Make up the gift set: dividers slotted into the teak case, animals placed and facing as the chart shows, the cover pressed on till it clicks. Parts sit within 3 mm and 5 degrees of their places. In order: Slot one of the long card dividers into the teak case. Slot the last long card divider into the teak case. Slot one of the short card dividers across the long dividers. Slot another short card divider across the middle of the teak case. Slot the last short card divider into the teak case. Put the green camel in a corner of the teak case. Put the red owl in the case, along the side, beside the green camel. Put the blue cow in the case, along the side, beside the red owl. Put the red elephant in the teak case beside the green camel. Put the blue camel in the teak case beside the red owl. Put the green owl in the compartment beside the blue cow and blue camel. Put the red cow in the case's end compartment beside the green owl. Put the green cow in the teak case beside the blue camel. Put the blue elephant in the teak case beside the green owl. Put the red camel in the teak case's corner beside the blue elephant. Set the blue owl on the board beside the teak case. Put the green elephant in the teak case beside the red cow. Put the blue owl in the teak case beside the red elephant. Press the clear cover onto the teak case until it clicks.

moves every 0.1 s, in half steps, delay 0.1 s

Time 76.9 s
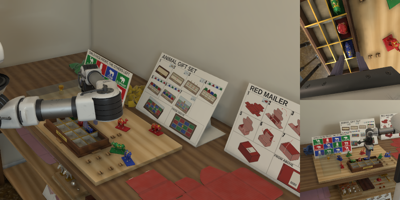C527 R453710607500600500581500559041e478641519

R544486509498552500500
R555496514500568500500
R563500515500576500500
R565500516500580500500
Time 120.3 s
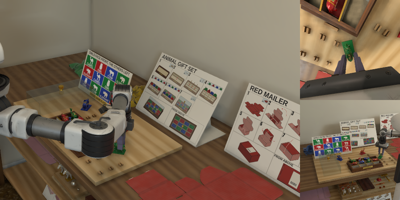C527 R487719582500600500520500598016e474656492

hold
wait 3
R500492500e500502502
R500478500e500496500
R500458500e500484500
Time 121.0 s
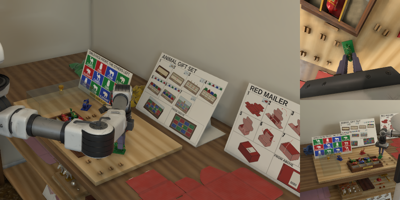C527 R487719582500600500520500598015e474656492

R500442500
R498436500500502500500
R492438503500504500500
R475452510498508500500
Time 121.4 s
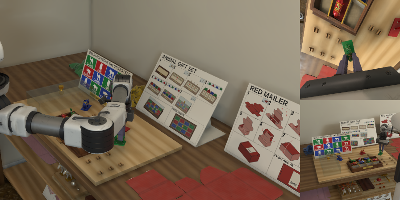C527 R486708582500600500521500598015e474651491

R452470519498516500500
R426486532500524500500
R405494541500532502500
R392498547500536502500
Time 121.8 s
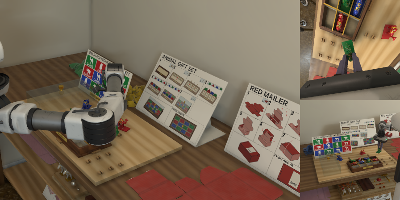C527 R476700586500600500532500595015e475646495

R386500548500538500500
R384500548500538500500
R386500548500538502500
R392500545500538502500
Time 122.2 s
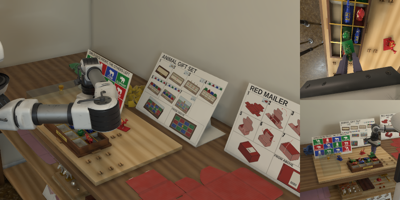C527 R452700596501600499557500582015e478643509

R399504542502534502500
R420512534502526500500
R447522522500520500500
R472530512
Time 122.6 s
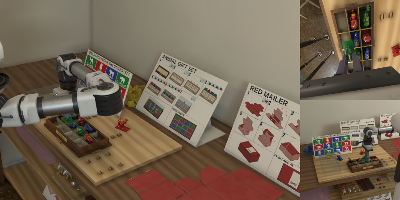C527 R431701605500600500575500566015e478640527

R489534506500504502500
R498528500
R500518500
R500508500
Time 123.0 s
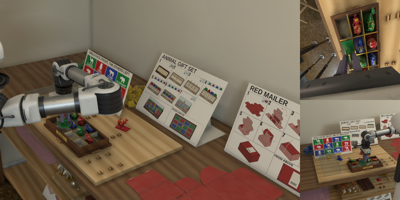C527 R427708607500600500579500562015e477643531

R500502500
hold
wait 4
R500504498
R500508498
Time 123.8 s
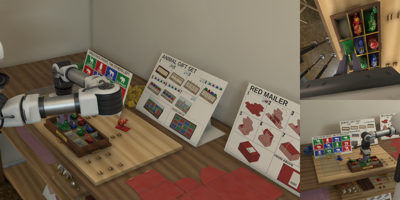C527 R427709607500600500579500562015e478643531

R500510498
R500510500
R500514500
R500518500
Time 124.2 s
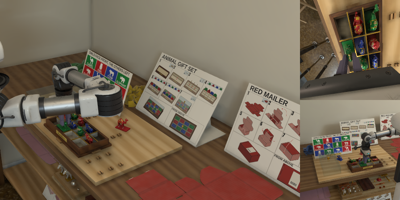C527 R427711606500600500579500562015e478644531

R500520500
R500520500
R500516500
R500510500
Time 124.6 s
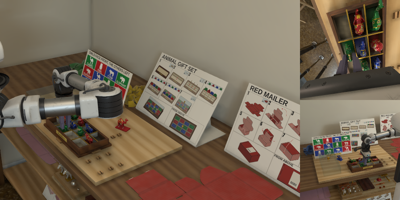C527 R427716606500600500579500562015e478646532

hold
hold
R500500500
hold
R500500500500500500510
R500500500500500500507
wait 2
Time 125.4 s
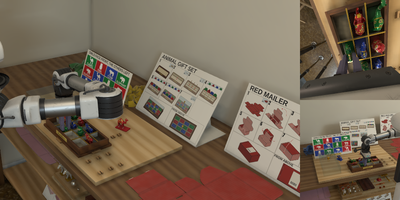C527 R427717606500600500579500562015e478647532

hold
hold
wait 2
R500490500
R500478500500500500519
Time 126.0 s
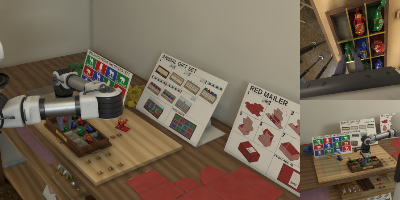C527 R427717606500600500579500562022e478647532

R500462500
R501448504
R504450516500506500500
R507462535500514500500
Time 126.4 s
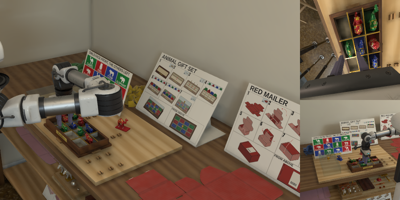C527 R427709607500600500579500562041e477643531

R512480565500526500500
R520492588500536500500
R523498608500542500500
R524502618500548498500
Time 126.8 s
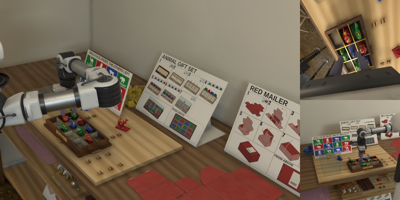C527 R430704620500600500588500547041e475640541

R527502623500550498500
R527502625502550498500
R527502623502550500500
R526502619502548500500
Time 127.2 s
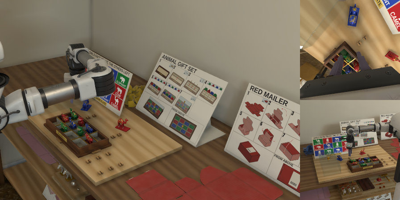C527 R435703646500600499599500512041e468641561

R522506604502542498500
R517514584502534498500
R513524557502522498500
R509534531502512498500
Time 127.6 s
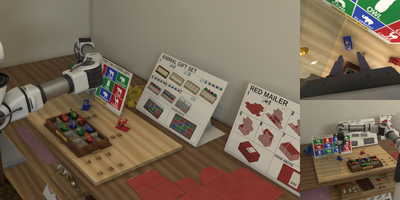C527 R439705668499600499598501481041e456644579

R504530514
R501520504
R500510500
hold
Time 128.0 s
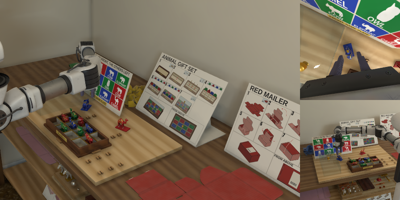C527 R440710673500600500597500475041e453647583

hold
R496506499
R492512499500498500500
R494526499
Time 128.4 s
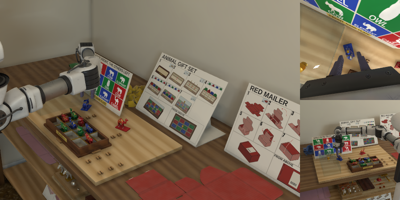C527 R440712672500600500597500476041e453647582

R496536499500498500500
R498534500
R498524500
R500512500
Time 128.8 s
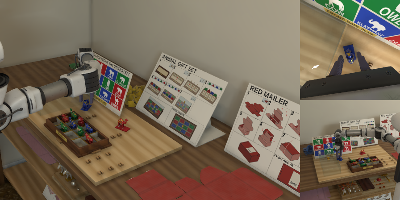C527 R439718672500600500597500477041e453650583

R500504500
hold
R500500500500500500460
hold
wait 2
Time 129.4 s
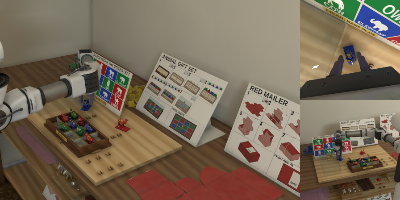C527 R439719672500600500597500477041e453651583

hold
hold
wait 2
R500490500
R500476500
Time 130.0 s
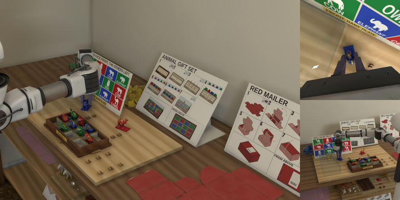C527 R439719672500600500597500477025e453651583

R500454500
R500436500
R500428498
R499428494500498500500
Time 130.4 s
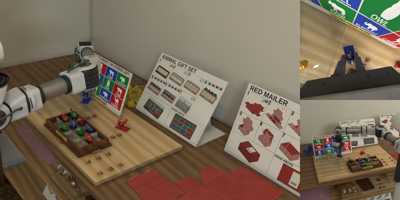C527 R439708672500600500597500477025e453647582

R498444476500490500500e515478479
R497464452498482500500
R496482422498474502500
R494494396500466502500
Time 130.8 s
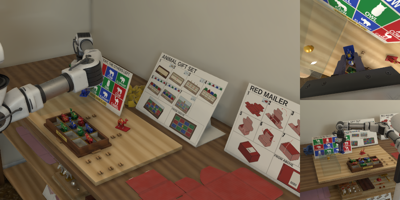C527 R438698665501600500599500486025e457641578

R493500378500458502500
R492500370498456500500
R492498370498456500500
R492500368498456500500
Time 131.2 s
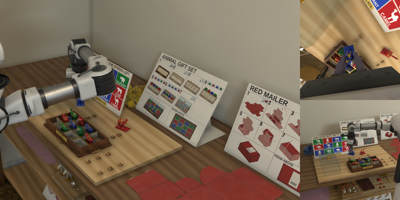C527 R437697638501600501599499517025e470638556

R492500368498454502500
R492500372498454502500
R494502384498460500500
R494508398498466500500
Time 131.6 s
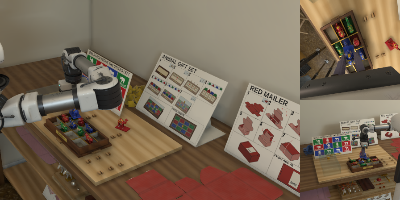C527 R436697610500600501587499548025e477638532

R495520428498476500500
R495532456498484502500e504526461
R497542480e504532485
R499542494
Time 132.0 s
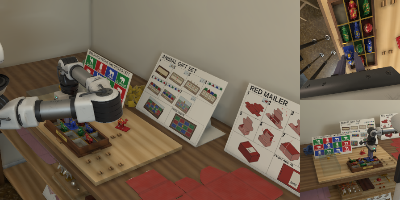C527 R435703597500600500578500562025e478641517

R500532500
R500520502
hold
R500502500
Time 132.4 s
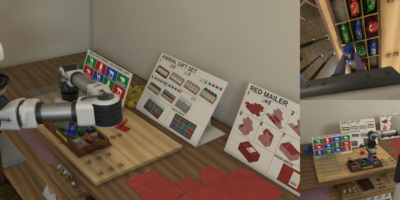C527 R435709597499600500578501562025e478645517

hold
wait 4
R502504500
R502508500
R500510500
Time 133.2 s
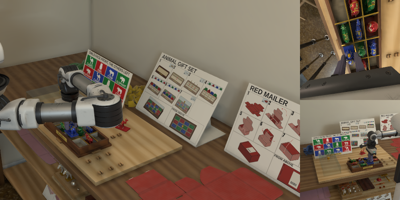C527 R435710597500600500578500562025e478646517

R498512500
R498514500
R500518500
R500520500
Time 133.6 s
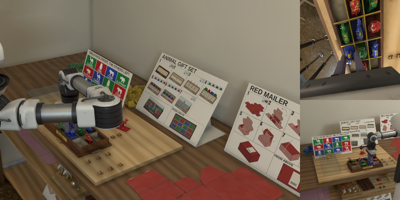C527 R435713597499600500578500562025e478647517

R500520500
R500514500
R500510500
hold
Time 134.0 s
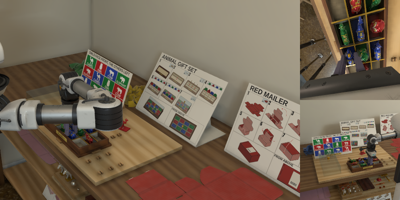C527 R435716597500600500579500562025e479649517

hold
hold
R500500500500500500510
R500500500500500500506
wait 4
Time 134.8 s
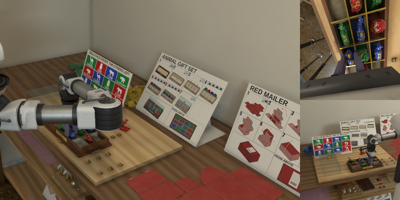C527 R435717597500600500579500562027e479649517

hold
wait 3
R500490500
R500478500
R502464500500502500500
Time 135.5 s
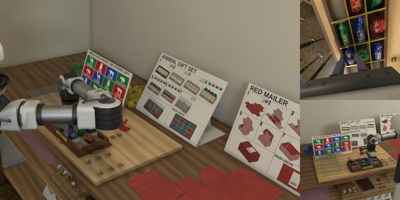C527 R435716597500600500579500562031e479649517

R506454501500506498500
R513460508500520498500
R523474515500536500500
R536488523500556502500
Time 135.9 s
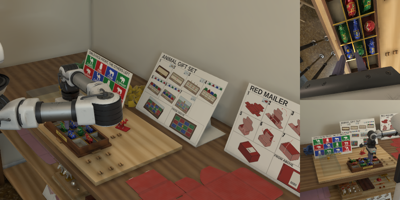C527 R436708597500600500583500556031e478644517

R545498530500572500500
R550502533500580500500
R550500533500582500500
R550500533500582500500
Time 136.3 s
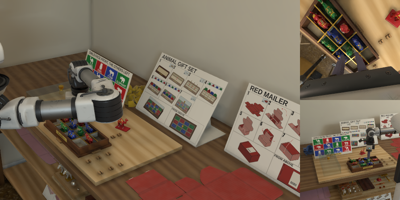C527 R445706603500600500600500509031e478642518

R552500533500584500500e499502520
R552500533500584500500
R550500533500584498500
R552500535500584498500
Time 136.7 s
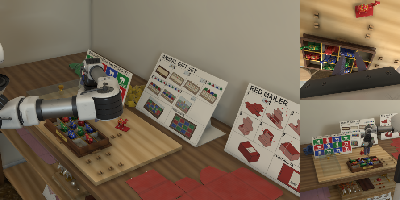C527 R456706610499600500586501449031e478642522

R552502535500584500500
R552502533500582500500
R552500533500582498500
R552500533500584498500
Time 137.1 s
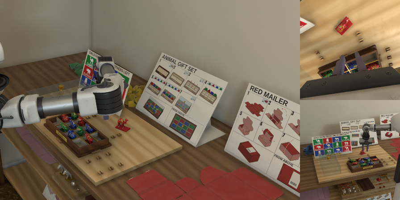C527 R467706618499600500539500408031e477640528

R550500533500584500500
R547500531500580500500
R545502528500572498500
R536512521502556498500
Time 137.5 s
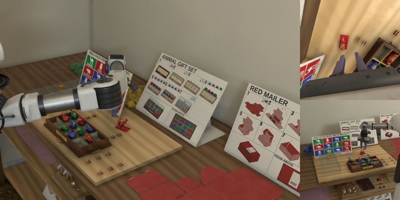C527 R478706625499600500477499403031e476640534

R523520515502538498500
R511522508500520500500
R505518503
hold
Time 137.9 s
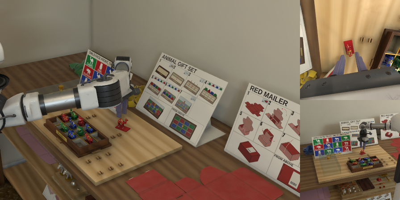C527 R483709628500600500449500414031e476641538

hold
R500500500
hold
hold
R496508503500502500500
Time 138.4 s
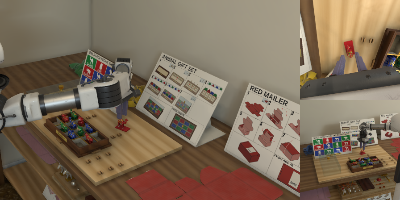C527 R484711629500600500448500414031e476642538

R494516503500504500500
R494528503
R496534503500502500500
R498530502
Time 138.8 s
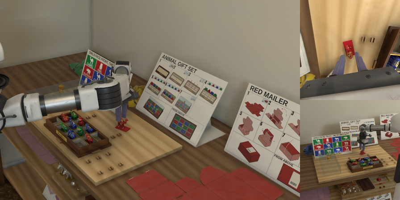C527 R483715629500600500447500415031e476643539

R500522500
hold
hold
hold
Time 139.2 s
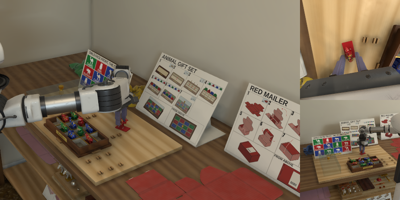C527 R483719629500600500446500416031e476646540

R500500500500500500469
hold
hold
hold
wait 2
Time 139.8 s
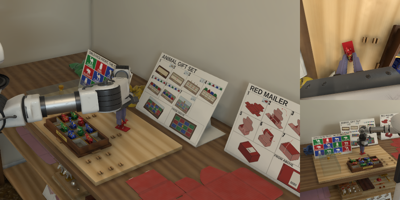C527 R483719629500600500446500416016e476646540

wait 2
R500490500
R500478500
R500458500
R500442500
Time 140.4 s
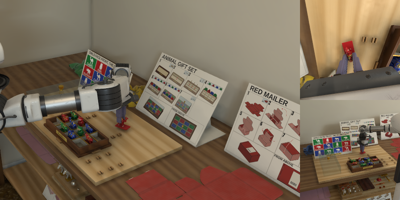C527 R483716629500600500446500416016e476645539

R499438496500496500500
R497446490500488500500
R491462479500472500500
R483480468500452500500e506500463
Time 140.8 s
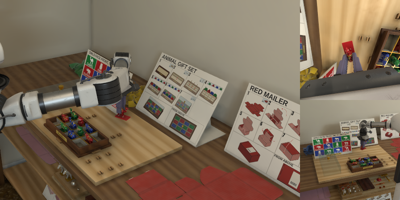C527 R482704628500600500452500412016e476638538

R475492453500432500500e509506452
R469498442500418500500
R465500441500412500500
R463500441498410500500
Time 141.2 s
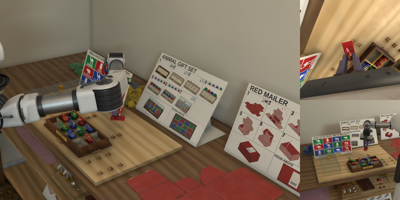C527 R476702617501600501504501400016e477638527

R461500443498408500500
R461500445498408502500
R460500448500410502500
R458498450500412502500
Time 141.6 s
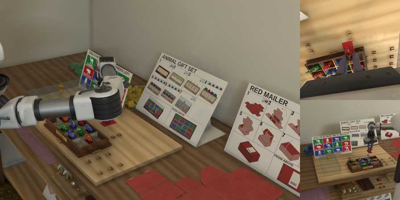C527 R468702605500600500567500426016e477639515

R458498452500414500500
R461500455500416500500e497514464
R461500455498416500500e497516466
R461500455498416500500
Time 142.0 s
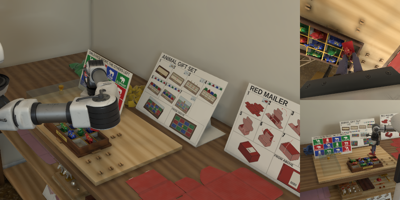C527 R459702594500600500598500481016e477641506

R459500456500416500500
R461500455500420500500
R466506461500430502500
R473512470500444502500
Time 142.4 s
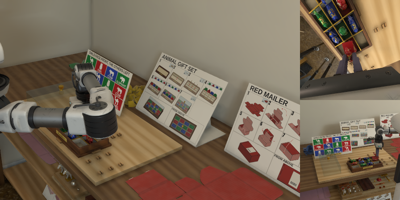C527 R452702586501600500594499535016e475643498

R483522482500464500500
R491530491498480500500
R495526497
R498516498500498500500
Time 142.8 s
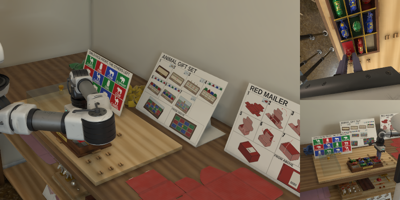C527 R447708581500600500578500562016e475646494

R500508498
hold
hold
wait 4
R502504502
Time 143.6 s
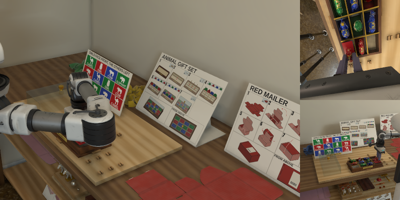C527 R447709581500600500578500562016e475647494

R502508502
R502510502
R500510502
R500514500
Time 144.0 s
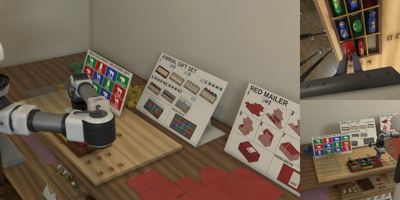C527 R448711581500600500578500562016e475648494

R500518500
R500520500
R500520500
R500516500
